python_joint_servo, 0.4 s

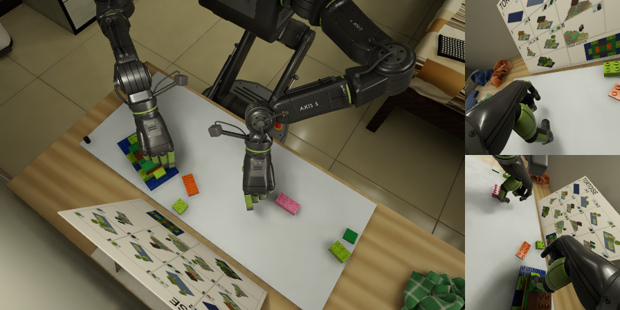R joints 86 1 -84 60 83 -56 1, 572 129 111, 0 0 -100, 54 84 0, 27, tips 15 18 124, 15 76 125, 6 43 74, -10 40 66, -21 39 60. L joints 109 60 -122 107 55 -70 94, 518 357 74, 0 0 -100, -80 -59 0, 28, tips 16 -17 107, 16 -77 107, 6 -43 74, -10 -41 66, -21 -39 59. Torso joints 313. Base. Camera 808 480 877, -39 -25 -89, -58 81 3
right.servo_j([1.507, 0.025, -1.465, 1.054, 1.448, -0.984, 0.020])
right.gripper.move(0.027)
right.move_thumb(0.015, 0.018, 0.124)
right.move_index(0.015, 0.076, 0.125)
right.move_middle(0.006, 0.043, 0.074)
right.move_ring(-0.010, 0.040, 0.066)
right.move_little(-0.021, 0.039, 0.060)
left.servo_j([1.904, 1.044, -2.134, 1.874, 0.966, -1.230, 1.632])
left.gripper.move(0.028)
left.move_thumb(0.016, -0.017, 0.107)
left.move_index(0.016, -0.077, 0.107)
left.move_middle(0.006, -0.043, 0.074)
left.move_ring(-0.010, -0.041, 0.066)
left.move_little(-0.021, -0.039, 0.059)
torso.move(0.313)
base.move(0.000, 0.000, 0.000)

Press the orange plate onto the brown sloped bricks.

right.servo_j([1.471, -0.172, -1.462, 0.818, 1.425, -0.945, -0.028])
right.move_thumb(0.015, 0.018, 0.125)
right.move_middle(0.006, 0.044, 0.074)
left.servo_j([1.883, 1.206, -2.126, 1.794, 0.951, -1.336, 1.722])
left.gripper.move(0.029)
left.move_thumb(0.016, -0.016, 0.107)
left.move_little(-0.021, -0.039, 0.060)
